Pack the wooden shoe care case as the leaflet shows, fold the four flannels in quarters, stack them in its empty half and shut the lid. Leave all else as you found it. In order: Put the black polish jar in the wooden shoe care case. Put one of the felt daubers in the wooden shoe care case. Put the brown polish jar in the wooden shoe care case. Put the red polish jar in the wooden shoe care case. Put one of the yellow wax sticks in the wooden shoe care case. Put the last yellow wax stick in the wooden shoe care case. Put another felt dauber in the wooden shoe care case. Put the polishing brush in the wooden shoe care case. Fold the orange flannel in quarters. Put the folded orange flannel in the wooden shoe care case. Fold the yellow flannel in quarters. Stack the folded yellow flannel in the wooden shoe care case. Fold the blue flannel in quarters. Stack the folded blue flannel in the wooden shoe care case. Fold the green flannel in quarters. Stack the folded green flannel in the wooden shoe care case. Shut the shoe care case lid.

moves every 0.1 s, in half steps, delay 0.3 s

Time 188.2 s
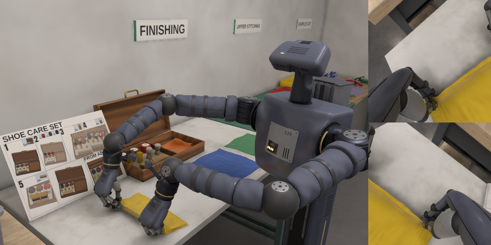C518 R447659501530593520445534424000t515540624i524547625m506548625r490543556l478541551e485588576 L483659468517593532570466563000t516466623i523454624m506457624r490457556l479459551e563604427

Rt503525488i496493496m499491493r499499502l500499501 Lt502477492i497508496m499505495r500501502l500500501
Rt501503497i499508500m500508498r500497506l500499503 Lt500495499i501490502m500488500r500502506l501502505
Rt500487500i500518501m501517500r500497508l501498507 Lt499507501i500482501m500477502r500503507l501502505
Rt501483501i501519500m502520501r500498507l501499504 Lt498512501i500485499m500481501r500501507l501502506
Rt500483502i499515500 Lt498513502i499484499m500484501l500501504
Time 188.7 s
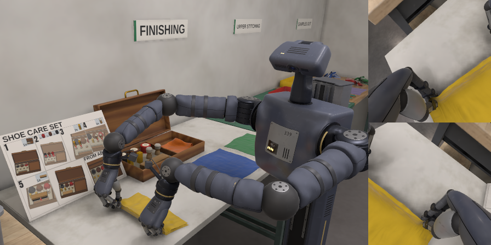C518 R447659501529593520445534424000t514540624i524549625m504548625r490543557l478541552e485588576 L483659468517593532570466563000t516465623i524452625m506455624r490458557l478458552e563604427

Rt500493501i499506500m500506501r500500502l500500502 Lt499506501i500492500m500493500r500499503l500500503
Rr500500502 Lt500501501m500495501r500500502
Rt500501500 Ll500500501
R500502500l500500502
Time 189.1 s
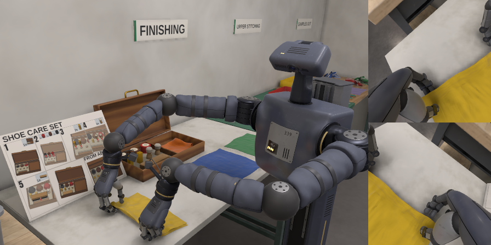C518 R447659501529593520445534424028t515525624i524569625m506568625r490540565l479540557e485588576 L484659467517593532570466563027t515475624i523433625m506434624r490460565l479461558e563604427

Rm501501500 Lm500497502
Li500499501
R500500500 L500500500
R499498499 L500498500
R499496499 L499498499
R499494499e500506503 L499496499m500497501
R499492499m499500500e499510501 L499494499m500497501
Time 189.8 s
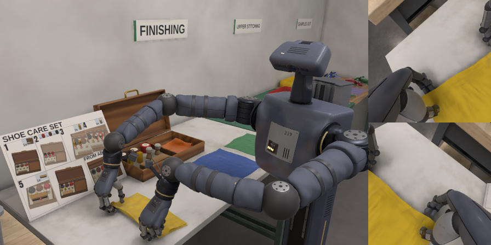C518 R447659501529593520445534424028t515525624i523569625m507568625r490540566l478539560e485588576 L484659467517593531570466563028t515475625i524431626m506432625r490460566l479461560e563604427

Li500501499m500498500
Lm500502499
hold
hold
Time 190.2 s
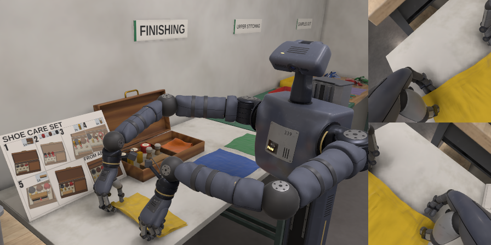C518 R446658500529593521445534424029t515525624i523569625m507569625r490540566l478539560e485589576 L483658467517593532570466563030t515475625i524431626m506429626r490460566l479461560e563603427

R500484497497500503500 L500484497496500504500
R498470496492500506500 L498470496493502507500
R497462497489500509500 L498462496492502509500
R499464499491500508500 L499462499492500509500
R497464497491500508500 L499464499491500510500
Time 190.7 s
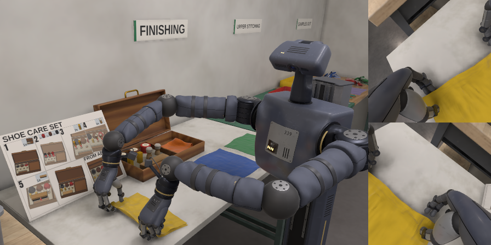C518 R446657500529594520445533423029t515525624i523569625m506569625r490540566l478539560e485589577 L483657467516594531570467563029t515475625i524432625m506431625r490460566l479461560e563603426

R497466497491500508500 L497468497491500508500
R500478497 L497480497493500505500
L500492500
R500500500500500500500
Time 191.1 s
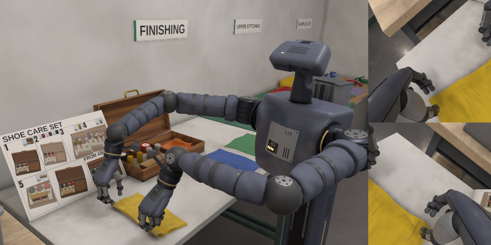C518 R445649499523596513443524421029t515525624i523569625m506569625r490540566l478539560e486586581 L482649466510596525573476564029t515475625i524432625m506431625r490460566l479461560e564599425

hold
R500500503t500496500i500504500m500504500 L500500500t500504500i500496501m500497500
R503496508499502501500t500489500i500511500m500511500 L499500504500506500500t500512500i500487501m500488500e501496499
R508490515499502504500 L498500511499514501500t500513499i500486500m500487500e501496499
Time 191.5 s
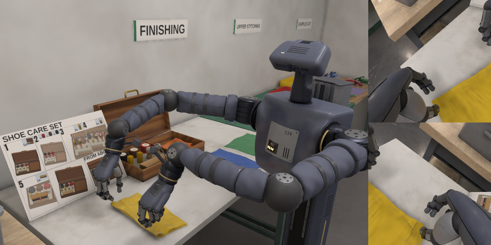C518 R445646499521597511443521421029t515525624i523569625m506569625r490540566l478539560e486585583 L482646466508597522573480565029t515475625i524432625m506431625r490460566l479461560e563597425

R514484526499504507500 L495498517496522504500e501496499
R519480533499504507500 L494498522497530506500e503498497
R519478536496506507500 L496498523497532506500t500502500
R517476534496506507500 L496498523495532506500
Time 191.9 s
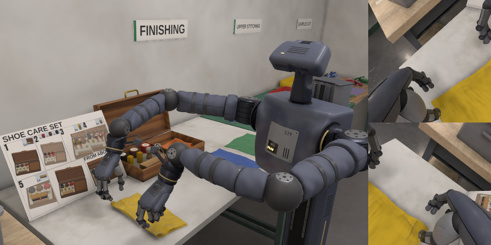C518 R446645500520598510442520421046t515517625i523578626m506578625r490540566l478539560e487585585 L482647466508597521576480562048t515484625i524421626m506421626r490460566l479461560e563597425

R519478536499506507500 L496500523495532506500
R519478536499504507500 L494498524497532506500
R519480536498504509500 L496498523497532506500
R520480537498506509500 L494498522496532507500
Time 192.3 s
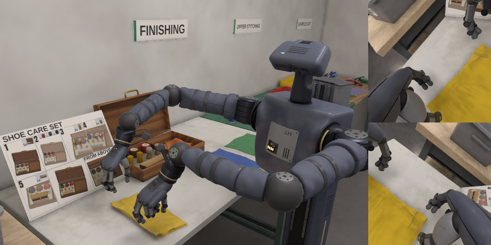C518 R449641508514599507438515423050t515514624i523580625m506580625r490540566l478539560e490583596 L481646471508598516589485544057t515489624i524417625m506418625r490460566l479461560e563596424

R522480536499506507500 L494498522495532506500
R522482536497506506500 L496498523495532506500
R522484536497506506500 L496500523497532506500
R525486535497504506500 L496500523497532506500
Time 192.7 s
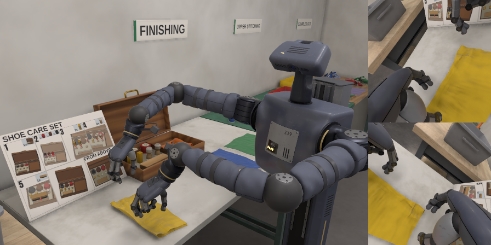C518 R453637515508600505434509425050t515514624i523580625m506580625r490540566l478539560e494582606 L479646476507599511597490521057t515489624i524417625m506418625r490460566l479461560e563597425

R527488535499504504500 L494500522496530504500e496494504
R527488535499506501500e528500538 L495502520495530506500
R527490535499506501500 L497502519496532507500
R529492534499506501500 L495504517497532506500
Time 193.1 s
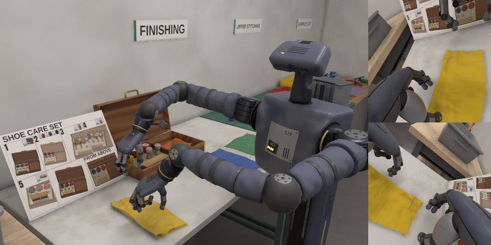C518 R458633523504600503431505428050t515514624i523580625m506580625r490540566l478539560e500583615 L478646480505600507600495498057t515489624i524417625m506418625r490460566l479461560e563598425

R530496532500506500500 L497506516497532506500
R529494534500506500500 L497506519497532506500
R529494534499506501500 L494514524499532504500
R530494532499506501500 L492522530500532503500
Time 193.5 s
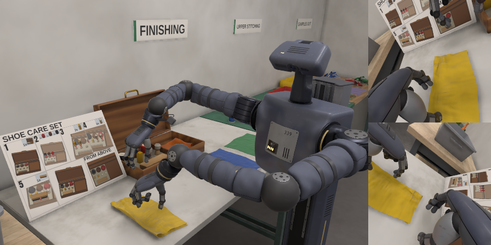C518 R464631530502600502428502431050t515514624i523580625m506580625r490540566l478539560e506584623 L477647484502600502597498475057t515489624i524417625m506418625r490460566l479461560e562598426

R530494532499506501500 L493530529500532503500
R529494534 L493534523500532503500
R527496530500504500500 L495534517501530501500
R523496526500504500500 L495530514501526501500
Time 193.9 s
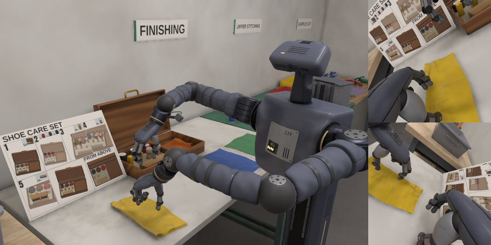C518 R470630537501600501424501434050t515514624i523580625m506580625r490540566l478539560e512586630 L476649489500600501588501453057t515489624i524417625m506418625r490460566l479461560e561601429

R518496519499504501500 L496522513501520501500
R512498514 L498516509501514501500
R507500507 L500508503
hold
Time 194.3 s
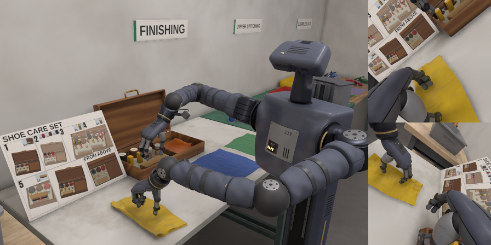C518 R475629544500600500422500437050t515514624i523580625m506580625r490540566l478539560e519589636 L474656494499600502576502435057t515489624i524417625m506418625r490460566l479461560e559607434

hold
L500500500
hold
L500504500
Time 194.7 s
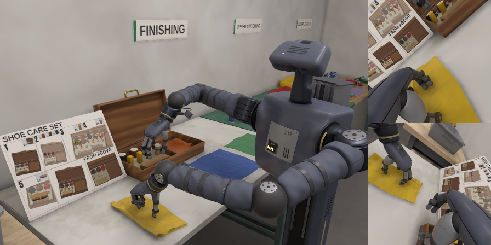C518 R477629546499600499422499438050t515514624i523580625m506580625r490540566l478539560e522590638 L474659495498600503571503430057t515489624i524417625m506418625r490460566l479461560e559609435

L500508500
L500508500
L500506500
L500504500
hold
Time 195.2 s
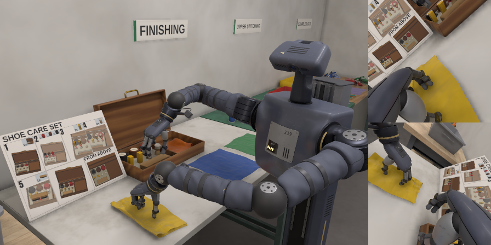C518 R477629546500600500422499438050t515514624i523580625m506580625r490540566l478539560e522590637 L474660495498600503572503430057t515489624i524417625m506418625r490460566l479461560e559609435

L500506500
Lt501499500
L501508499
hold
Lt501498501
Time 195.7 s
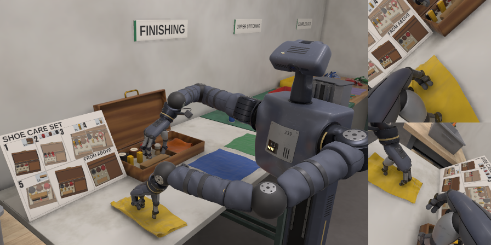C518 R477629546500600500422499438050t515514624i523580625m506580625r490540566l478539560e522590637 L474660495498600502572503430058t514490624i524417625m506418625r490460566l479461560e559610436

hold
L500506500
Lt502498500
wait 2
Lt501495500i500505500m500505500
hold
Li500505500m500505500
Lt501495500i500505500m500505500
Li500505500m500505500
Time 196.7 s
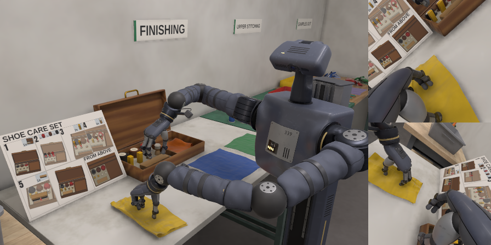C518 R477629546500600500422499438050t515514624i523580625m506580625r490540566l478539560e522590637 L474660495499600502572503430056t514489624i524418625m506418625r490460566l479461560e559610436

Lt500495500i500505500m500505500
Lt500495500i500505500m500505500
Li500505500m500505500
L500508497t501495500i500505500m500505500
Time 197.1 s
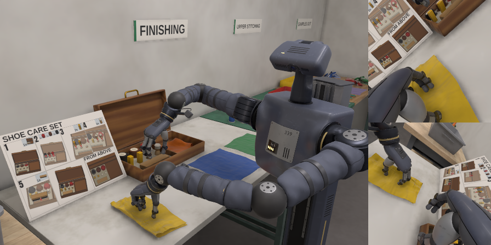C518 R477629546499600500422499438050t515514624i523580625m506580625r490540566l478539560e522590637 L474660495499600502572503430046t515487624i524425625m506426625r490460566l479461560e559610436

Lt501494500i500505500m500505500
Li500505500m500505500
L500508500t501494500i500505500m500505500
Lt500494500i500505500m500505500
